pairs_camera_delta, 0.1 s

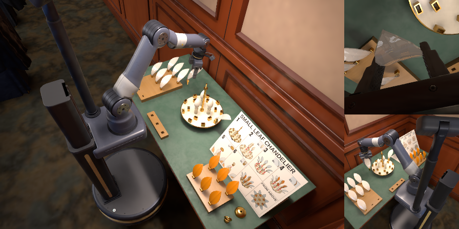R 132 -257 1368, -13 63 76, 10 77 -63, 55. Base. Camera 1096, 1 -63 -78

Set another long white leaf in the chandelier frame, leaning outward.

position x=+51 y=+28 z=-20 rotation rx=-0.1 ry=+2.8 rz=+2.8 grip=-25
